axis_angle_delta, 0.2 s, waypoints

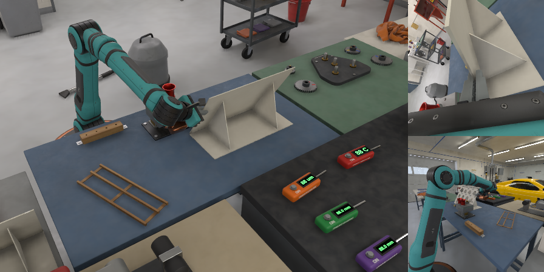R 551 526 175, -59 64 -49, 79 35 -50, 3. Base. Camera 1762 331 1030, -77 12 -62, 16 99 0

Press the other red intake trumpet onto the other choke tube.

position: 0.6 -0.7 0.0; rotation: 0.79 0.56 -0.25 0.4; gripper: 0.0
base: 0.0 0.0 0.0
